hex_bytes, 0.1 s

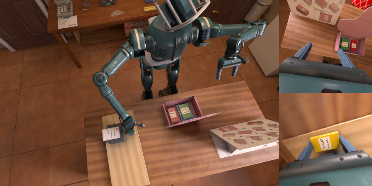R -81 1102 192, 0 100 0, 18 0 -98, 84. L 508 812 453, 11 86 -49, -98 0 -22, 88. Base. Camera 1984, -2 92 39, 100 2 0

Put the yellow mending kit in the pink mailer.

7D18016E08008008004C1800800800800800800340800800800
